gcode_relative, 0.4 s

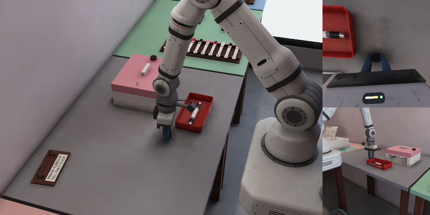R 468 -69 16, 0 0 -100, -13 99 0, 25. Base. Camera 119 924 992, 27 -73 -63, -94 -33 -2

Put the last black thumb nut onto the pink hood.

G91 G1 X17.5 Y-14.5 Z34.4 A0.0 B0.0 C13.8 S0.0
